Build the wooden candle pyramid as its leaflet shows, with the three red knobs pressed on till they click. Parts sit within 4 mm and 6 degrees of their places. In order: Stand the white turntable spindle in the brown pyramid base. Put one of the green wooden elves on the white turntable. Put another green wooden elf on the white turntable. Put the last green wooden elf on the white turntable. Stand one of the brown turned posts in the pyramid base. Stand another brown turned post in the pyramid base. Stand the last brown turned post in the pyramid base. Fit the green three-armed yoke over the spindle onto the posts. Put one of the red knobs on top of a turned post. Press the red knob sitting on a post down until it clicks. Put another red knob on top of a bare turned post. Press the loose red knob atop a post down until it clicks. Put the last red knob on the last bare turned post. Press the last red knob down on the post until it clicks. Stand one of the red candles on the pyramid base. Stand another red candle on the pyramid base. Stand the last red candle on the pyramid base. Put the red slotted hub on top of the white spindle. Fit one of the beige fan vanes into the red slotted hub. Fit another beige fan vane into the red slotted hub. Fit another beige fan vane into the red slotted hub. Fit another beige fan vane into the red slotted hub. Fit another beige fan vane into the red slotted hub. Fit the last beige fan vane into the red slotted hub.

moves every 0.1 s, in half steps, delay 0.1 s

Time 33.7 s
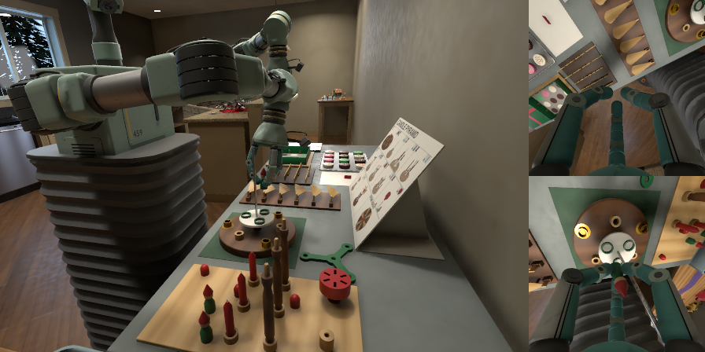C518 R497564420480596480432471433016t500484646i514508646m487508646e475499371 L513518495500600500474500404014t500515647i513492647m487492647e480473556

R498548498
R498532498
R498524498
R498516500
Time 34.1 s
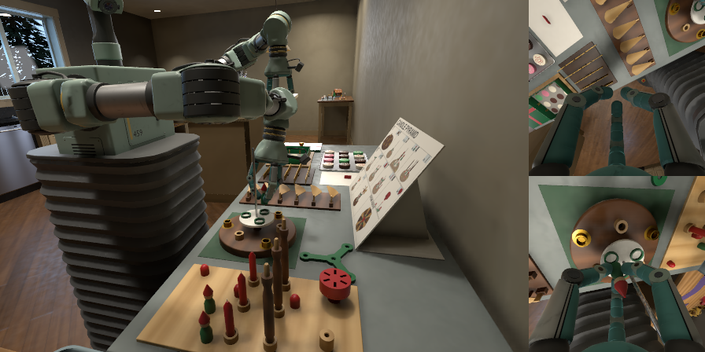C518 R497572420480596480432472433016t500484646i514508646m487508646e476503371 L513518495500600500474500403014t500515647i513492647m487492647e480473556

hold
hold
R496500498
hold
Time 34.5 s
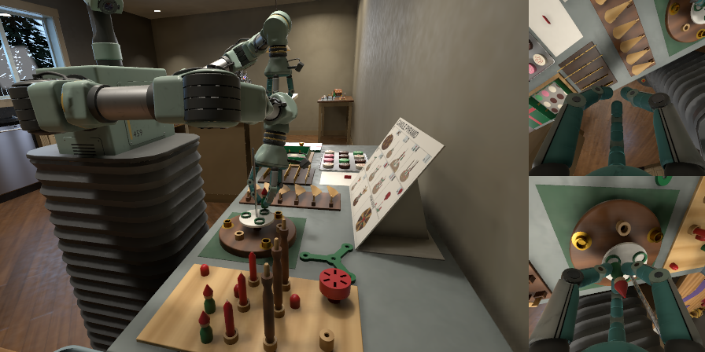C518 R497574420480596480432472433016t500484646i514508646m487508646e476504371 L513518495500600500474500404014t500515647i513492647m487492647e480473556

hold
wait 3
R498500498502500500500
R496502498504500498500
R496506500506500496500
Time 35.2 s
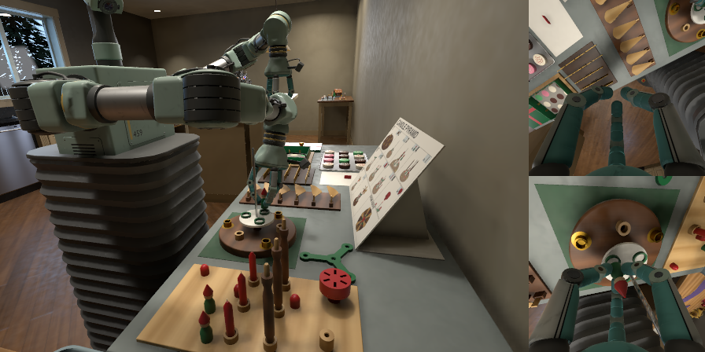C518 R497574420480596480432472433016t500484646i514508646m487508646e475505371 L513518495500600500474500404014t500515647i513492647m487492647e480473556

R494510500
R496510498504500496500
R496512498
R498512498502500498500
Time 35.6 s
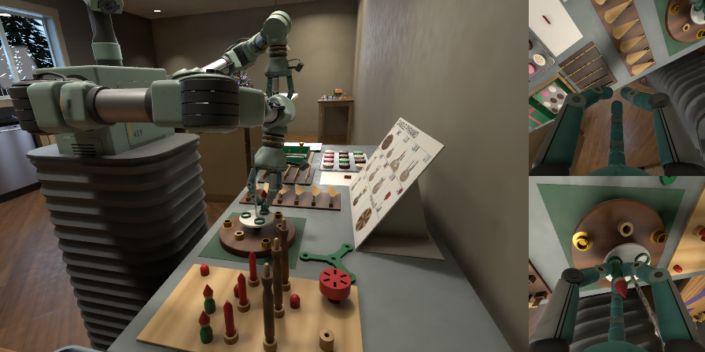C518 R497576420482597483431475432016t500484646i514508646m487508646e475507369 L513518495500600500474500404014t500515647i513492647m487492647e480473556

R498512498
R496510498
hold
hold
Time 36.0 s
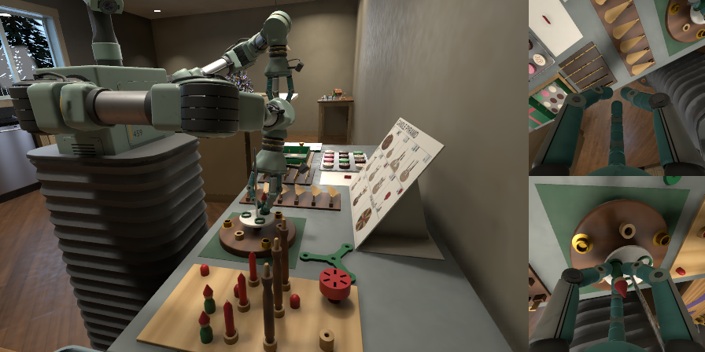C518 R497578420483597483431476432016t500484646i514508646m487508646e475508369 L513518495500600500474500404014t500515647i513492647m487492647e480473556

hold
hold
R498496498t500504498i495497498m505497498
Rt500501500i499500500m501500500
R498494498t500499500i501501500m499501500
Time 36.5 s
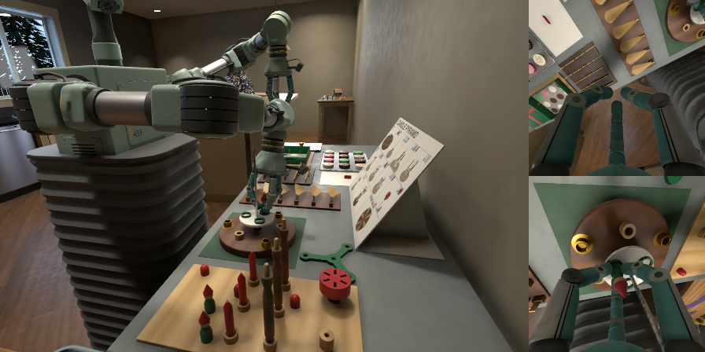C518 R497578420483597483431476432016t500484646i514508646m487508646e475508369 L513518495500600500474500403014t500515647i513492647m487492647e480473556

R498490498t500497500i502501500m498501500
R498476500t500496499i503502499m497502499
R496454500t500497500
R496424500t500497500i502501500m497502500
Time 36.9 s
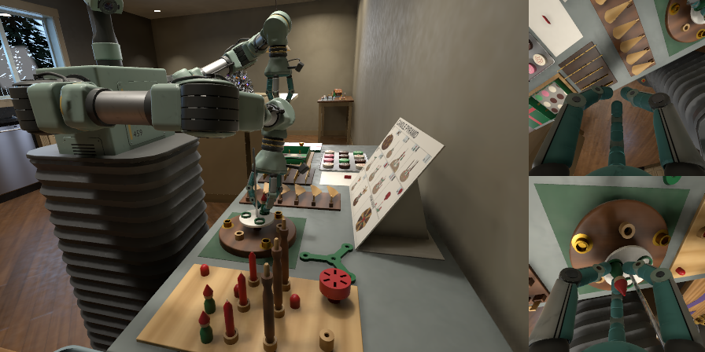C518 R497576420483597483431476432022t500480646i517509646m485509646e475506369 L513518495500600500474500403014t500515647i513492647m487492647e480473556

R496396498i501501501m497501501
R498374498i501501501m498501501
R498360498e490410502
R496354498
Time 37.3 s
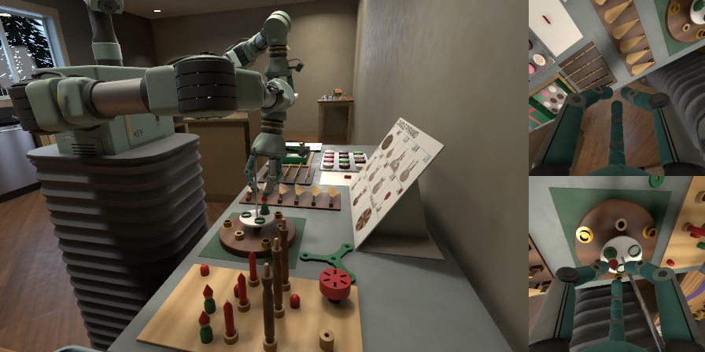C518 R497561420483597483431476432027t500478646i519510646m482511647e474494368 L513518495500600500474500404014t500515647i513492647m487492647e480473556

R496352498
R494352492
R489360480500502500500
R476400451504510496500
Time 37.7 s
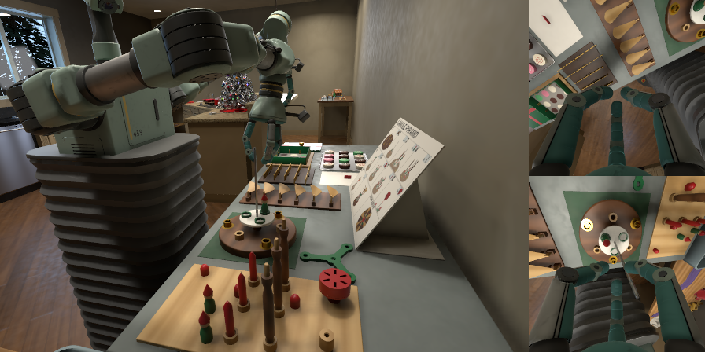C518 R497538420483597483431476432027t500478646i519511646m482511647e470478369 L513518495500600500474500404014t500515647i513492647m487492647e480473556

R465450419506520490500
R458504398509530484500
R456538390511538482500e447564360
R456558390515542481500
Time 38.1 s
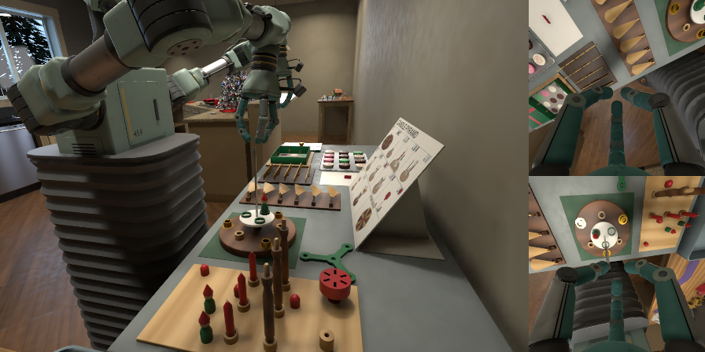C518 R493531409487598488423482439027t500478646i519511646m482511647e463478352 L513518495500600500474499403014t500515647i513492647m487492647e480473556

R456566394515542481500
R456568396517542481500
R454568396517542481500
R454568394517544483500
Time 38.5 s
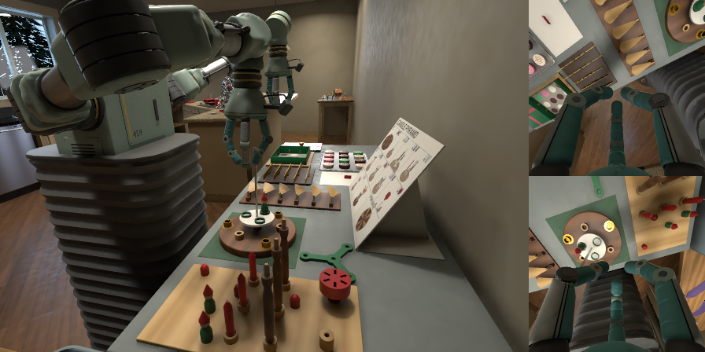C518 R487541392496600499410495457027t500478646i519511646m482511647e451492331 L513518495500600500474499403014t500515647i513492647m487492647e480473556

R454568394519544485500
R456568394520544487500
R456570396522542487500
R456570396522542489500
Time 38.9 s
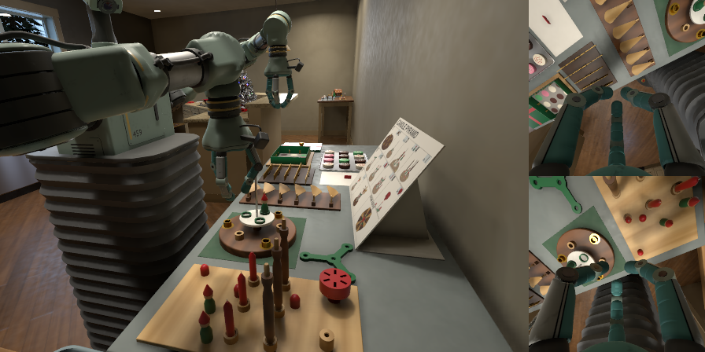C518 R480552376504599509402506479027t500478646i519511646m482511647e431504315 L513517495500600500474500403014t500515647i513492647m487492647e480473556

R456570396522542489500
R456568396522540491500
R458568400520536491500
R463562413514526495500
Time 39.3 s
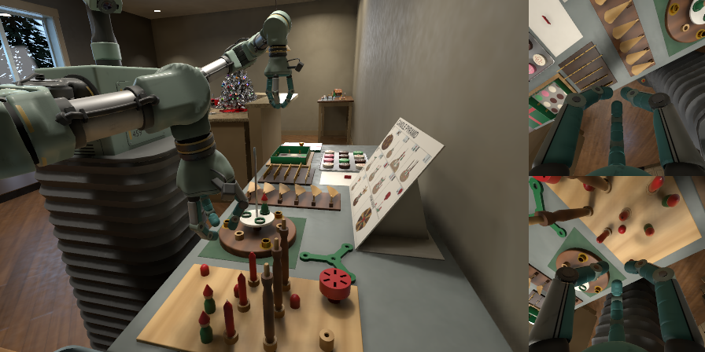C518 R474563360513597519401513503027t500478646i519511646m482511647e407512307 L513517495500600500474500403014t500515647i513492647m487492647e480473556

R471556431
R480544457
R489534478
R496520492500500500500
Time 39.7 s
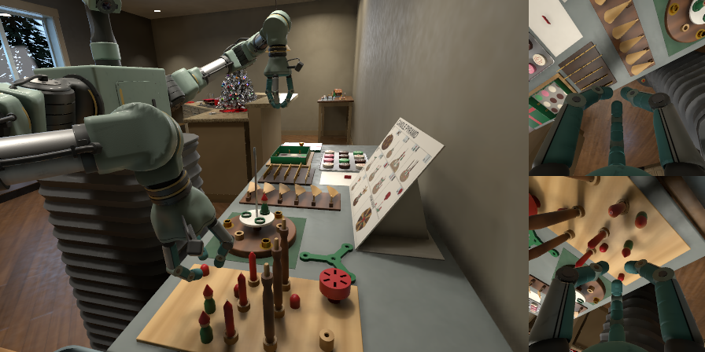C518 R470572349516596523402514512027t500478646i519511646m482511647e397514305 L513517495500600500474500403014t500515647i513492647m487492647e480473556

hold
hold
hold
hold
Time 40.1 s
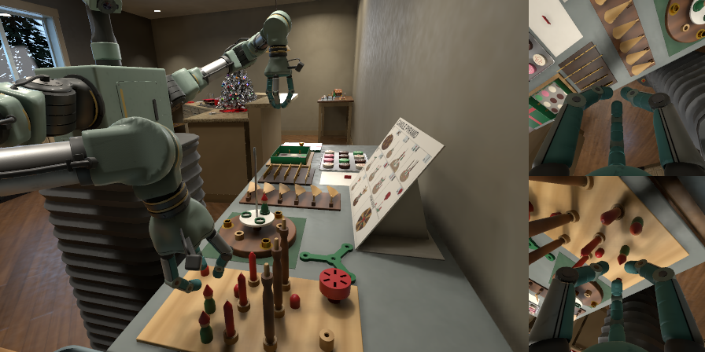C518 R470574349516596523402514512027t500478646i519511646m482511647e397515305 L513517495500600500474500404014t500515647i513492647m487492647e480473556

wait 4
R498498504
hold
hold
R500496502
hold
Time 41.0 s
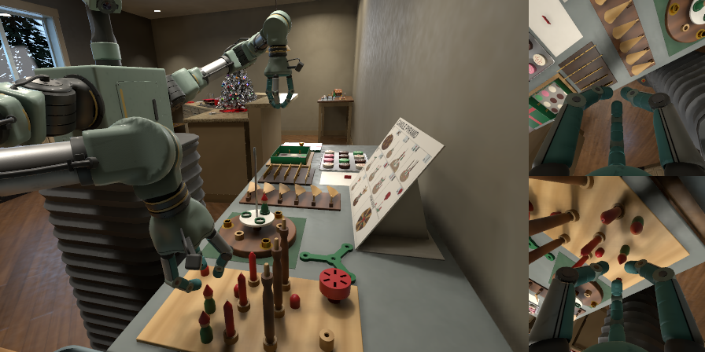C518 R470574349516596523402514512027t500478646i519511646m482511647e397515305 L513517495500600500474500403014t500515647i513492647m487492647e480473556

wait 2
R498516502500500498500
R498538502
R498564502
R498576502
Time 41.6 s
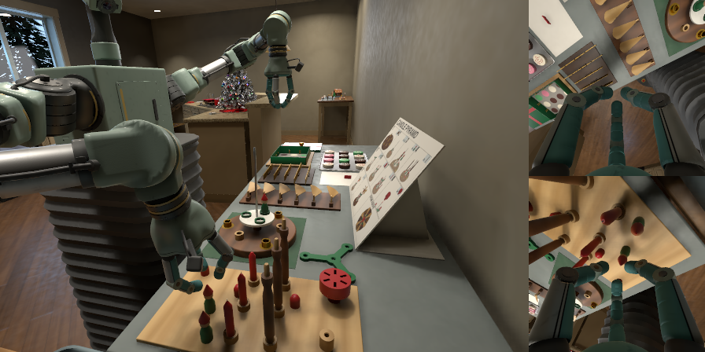C518 R470577349517596523402515512027t500478646i519511646m482511647e397516305 L513517495500600500474500403014t500515647i513492647m487492647e480473556

R498572502
R498560500
R498538502
hold
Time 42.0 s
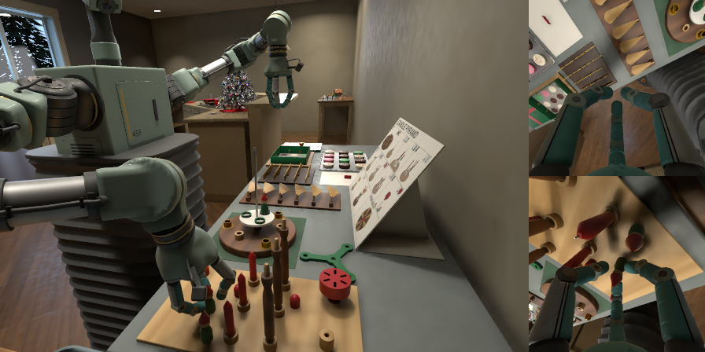C518 R470588349517596523402514512027t500478646i519511646m482511647e397520306 L513517495500600500474500403014t500515647i513492647m487492647e480473556

hold
hold
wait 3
Rt500504500i496498500m505497500
R496498500
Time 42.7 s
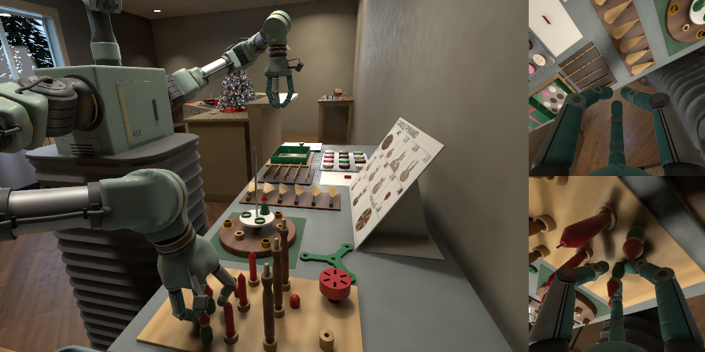C518 R470590349517596523402515512027t500478646i519511646m482511647e398521306 L513517495500600500474500403014t500515647i513492647m487492647e480473556

Rt500504500i496498500
Rt500504500i496498500m505497500
Rt500504500i496498500m505497500
Rt500501500i498499499m503499499
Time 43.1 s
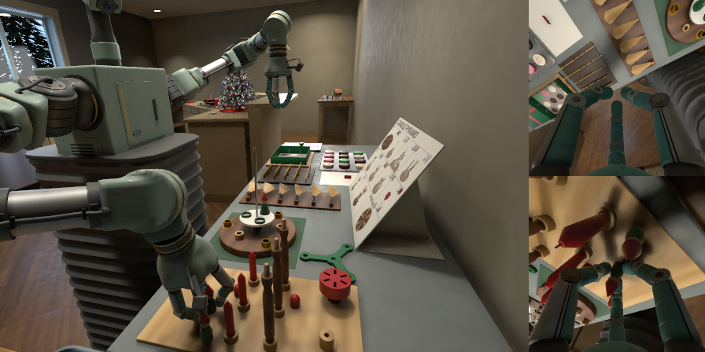C518 R470590349517596523402515512018t500483647i515509647m486508647e397521306 L513517495500600500474500403014t500515647i513492647m487492647e480473556

Rt500504498i494497497m506497496
Rt500507496i490494494m510494493
R498488502t500508496i489494494m511493493
R498468506m511494494
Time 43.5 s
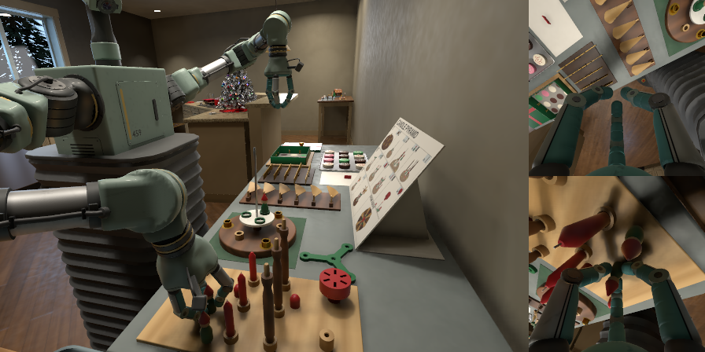C518 R470590349517596523402515512016t500483646i514508646m487507646e397521306 L513517495500600500474500403014t500515647i513492647m487492647e480473556

R497450528500494500500
R494442562498480500500
R502446598496462500500
R517454621496446502500
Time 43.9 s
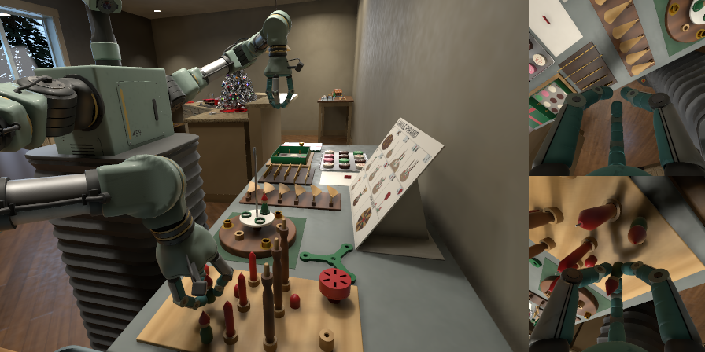C518 R470584354516596524401515507016t500484646i514508646m487507646e401519306 L513517495500600500474500403014t500515647i513492647m487492647e480473556

R537460633496438502500e639504535
R553464636498434502500e656502548
R565464634498434502500e664492562
R569466633500434502500
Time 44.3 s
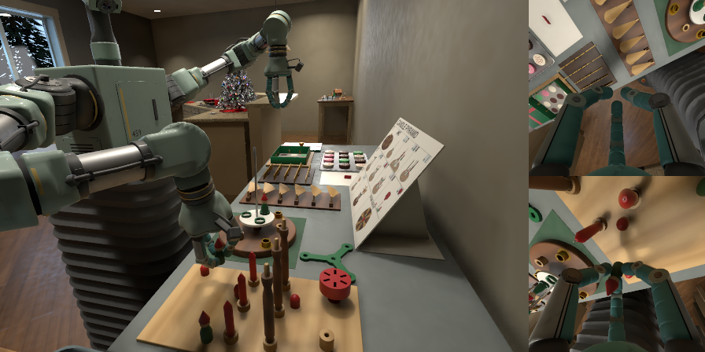C518 R475578374507596525404514475016t500484646i514508646m487507646e423520312 L513517495500600500474500403014t500515647i513492647m487492647e480473556

R571466627502434500500
R571468623504436500500
R562474610504446500500
R554480592504458498500
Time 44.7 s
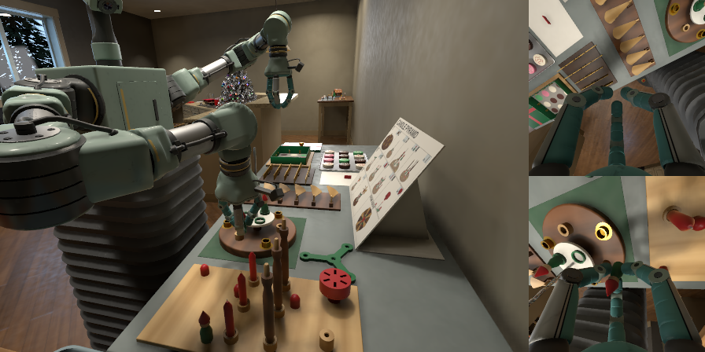C518 R486573394497596527419513443016t500484646i514508646m487507646e445517326 L513518495500600500474500404014t500515647i513492647m487492647e480473556

R541486570504474498500
R528494553
R517500535
R509508520
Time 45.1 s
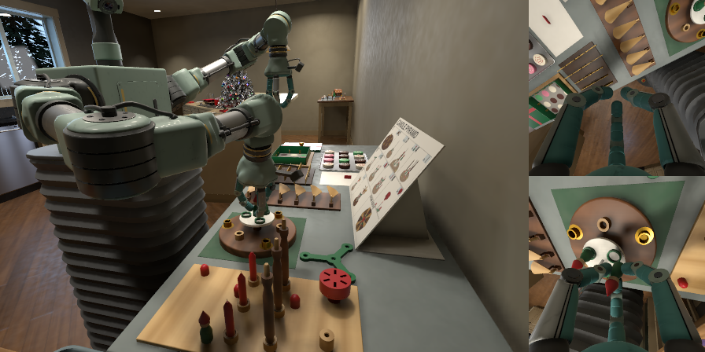C518 R493571406493596528428514432016t500484646i514508646m487507646e454517334 L513518495500600500474500404014t500515647i513492647m487492647e480473556

R504512508
R500512502
R498508500
hold
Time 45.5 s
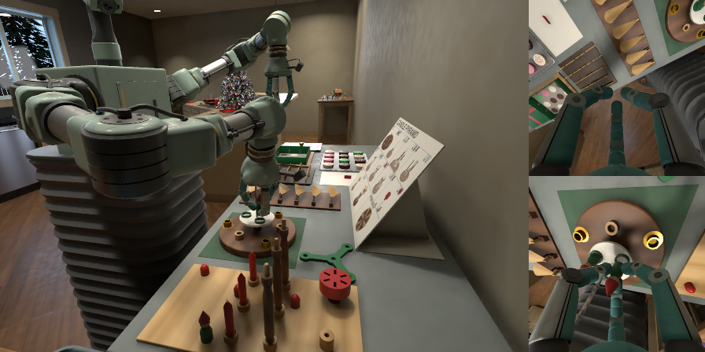C518 R494573407493596528428515432016t500484646i514508646m487507646e455518335 L513518495500600500474500404014t500515647i513492647m487492647e480473556

hold
hold
R498498498t500508496m510495495
hold
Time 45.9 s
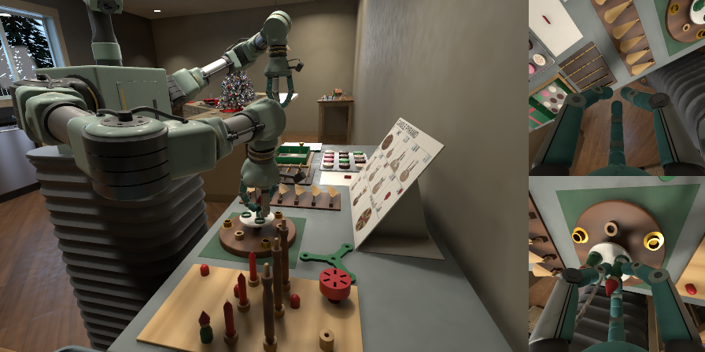C518 R494574408493596528428515432016t500484646i514508646m487507646e455518335 L513518495500600500474500403014t500515647i513492647m487492647e480473556

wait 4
R496498498
R496498496
hold
hold
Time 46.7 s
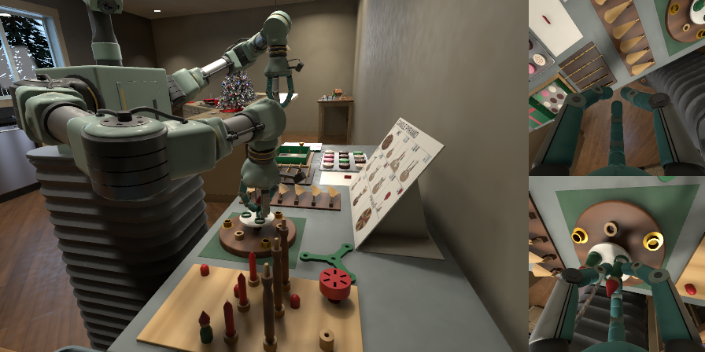C518 R494574407493596528428515432015t500484646i514508646m487507646e455518335 L513518495500600500474500404014t500515647i513492647m487492647e480473556

hold
R496498500
R496502500498500498500
R494506500
R494508500496498496500
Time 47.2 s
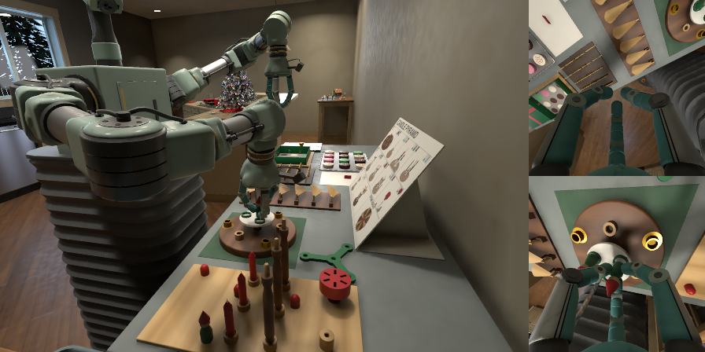C518 R494574407494596527428515432015t500484646i514508646m487507646e455518335 L513518495500600500474500404014t500515647i513492647m487492647e480473556

R494510500
R496510498
R496512498
R496512498
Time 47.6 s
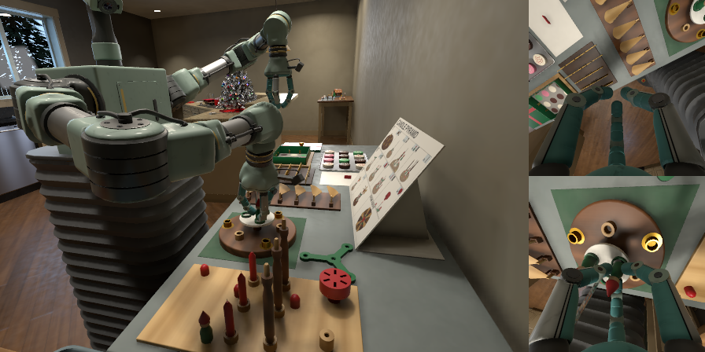C518 R493576407495596526429515431015t500484646i514508646m487507646e455519335 L513518495500600500474500404014t500515647i513492647m487492647e480473556

R498510498
R498506500
hold
R498500500
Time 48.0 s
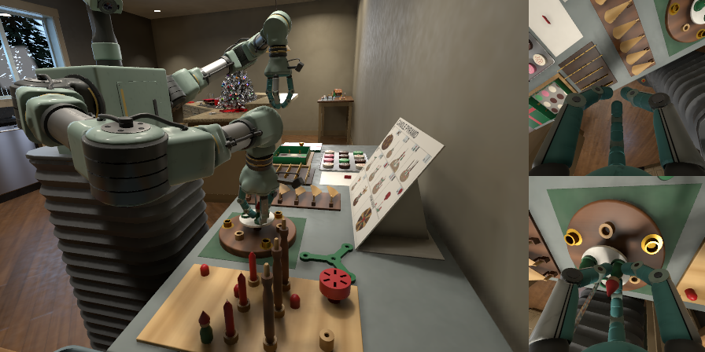C518 R493578407495596526429515431015t500484646i514508646m487507646e454520335 L513518495500600500474500404014t500515647i513492647m487492647e480473556

hold
hold
Rt500504498i495496497m505497497
R498496498t500499500i500499500m501500500
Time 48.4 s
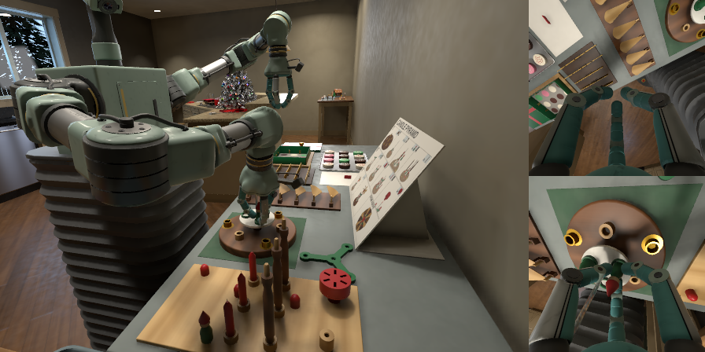C518 R493578407495596526429515431016t500484646i514508646m487507646e454520335 L513518495500600500474500404014t500515647i513492647m487492647e480473556

Rt500499500i501501500m499501500
R498490500t500498500i502502500m498501500
R496476500t500497500i503502500m497502500
R496454498
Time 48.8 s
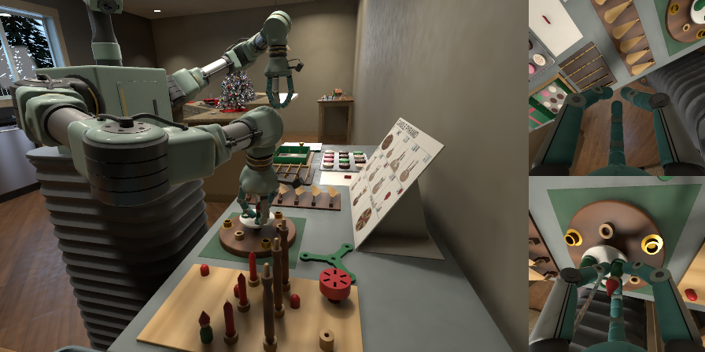C518 R493577407495596526429515431021t500481646i516509646m485508647e455519335 L513518495500600500474500403014t500515647i513492647m487492647e480473556

R494428492m496502500
R489414478500504498500t500499500i502501500m497502500
R478430443496524500500t500499500
R466460407494548500500
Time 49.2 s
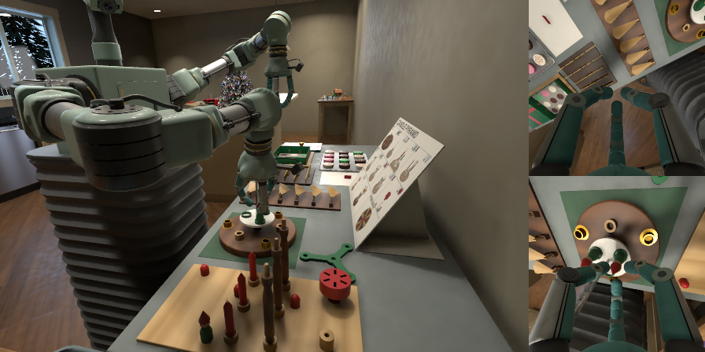C518 R492566404496597526428515433027t500479646i519510647m482511647e453513332 L513518495500600500474500404014t500515647i513492647m487492647e480473556

R457488376492572502500
R453504364494582502500
R451510360496588500500
R451514362496588500500
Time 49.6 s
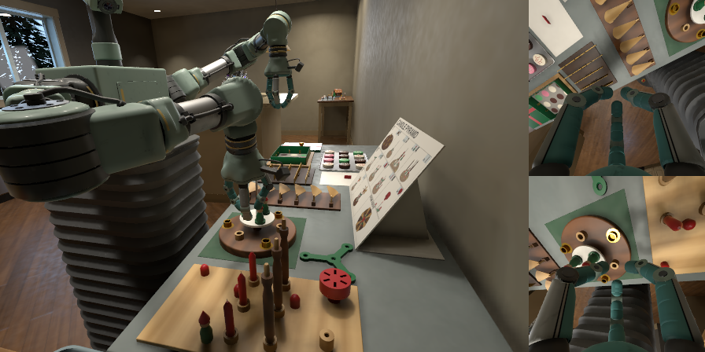C518 R486565385505597522407512466028t500479646i519511647m481511647e437513319 L513517495500600500474500404014t500515647i513492647m487492647e480473556

R451512362498590498500
R451514362500590498500
R451512362504590496500
R453514362506588496500
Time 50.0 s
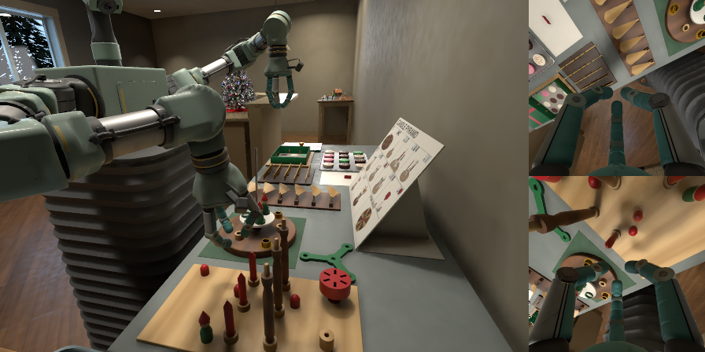C518 R480568363516597517402513514028t500479646i519511647m481511647e415514309 L513517495500600500474500403014t500515647i513492647m487492647e480473556

R451514366508586494500
R453516372508578494500
R460516387506556496500
R469518411504532498500
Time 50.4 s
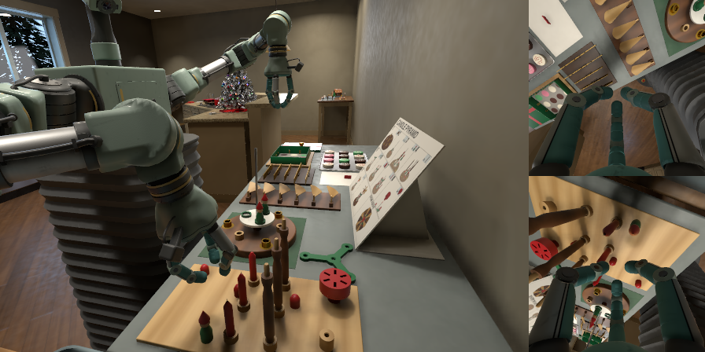C518 R473570342525596513417515554028t500479646i519511647m481511647e394514305 L513517495500600500474500403014t500515647i513492647m487492647e480473556

R480520443
R489520470
R496514488
R498508498
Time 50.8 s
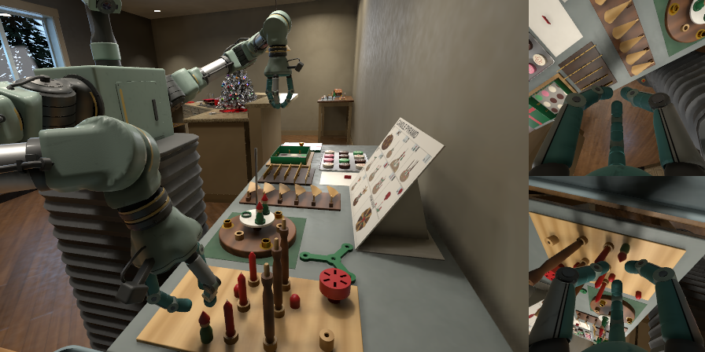C518 R471574335526596512420514559028t500479646i519511647m481511647e389513304 L513517495500600500474500403014t500515647i513492647m487492647e480473556

hold
hold
hold
hold
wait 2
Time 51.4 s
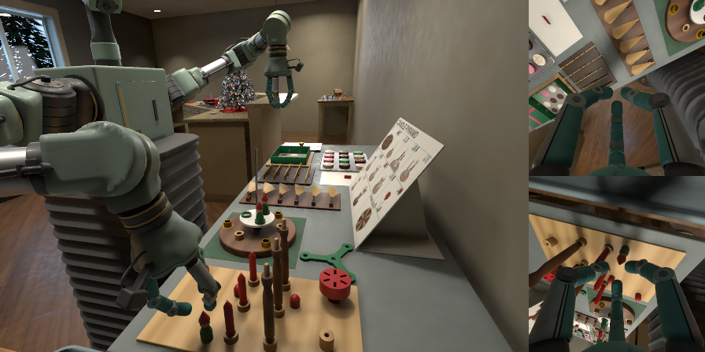C518 R471574334526596512420514559028t500479646i519511647m481511647e389513304 L513517495500600500474500404014t500515647i513492647m487492647e480473556

hold
R500496502
R500496504
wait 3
R498516502
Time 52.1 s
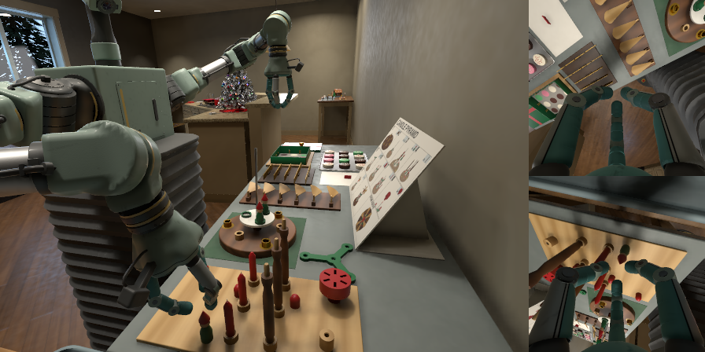C518 R471574335526596512420514559028t500479646i519511647m481511647e389514304 L513517495500600500474500403014t500515647i513492647m487492647e480473556

R500536502
R500562502
R500574500
R500572500
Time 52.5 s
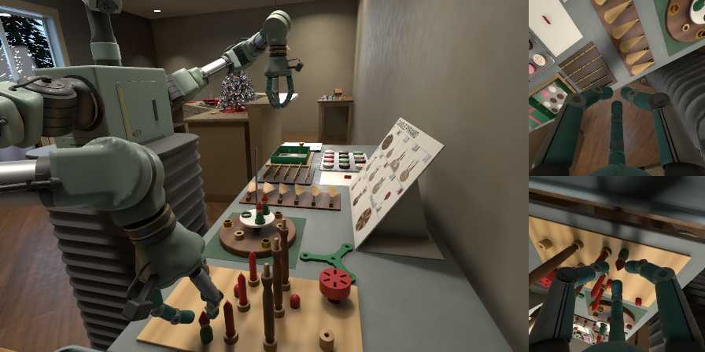C518 R471582335526596512420514559028t500479646i519511647m481511647e390516305 L513517495500600500474500403014t500515647i513492647m487492647e480473556

R498560500
R498538502
hold
hold
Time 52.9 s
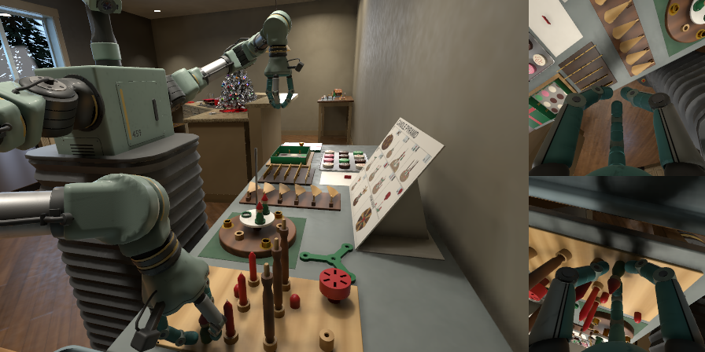C518 R471590335526596512420514559028t500479646i519511647m481511647e390519305 L513517495500600500474500403014t500515647i513492647m487492647e480473556

hold
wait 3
Rt500504500i496498500m504497500
R498496500
Rt500504500i496498500m504497500
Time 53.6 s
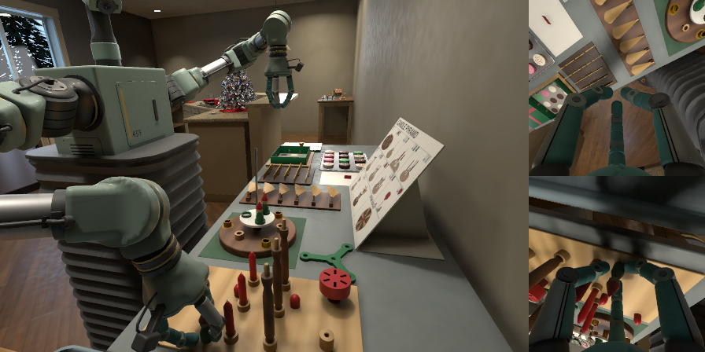C518 R471590335526596512420514559022t500481646i517510647m484509647e390519305 L513517495500600500474500403014t500515647i513492647m487492647e480473556

Rt500504501i496498500m505497500
Rt500504501i496498500m505498500
Rt500501500i499500500m501500500
Rt500503498i495497497m505497497
Rt500506496i491494495m509494494
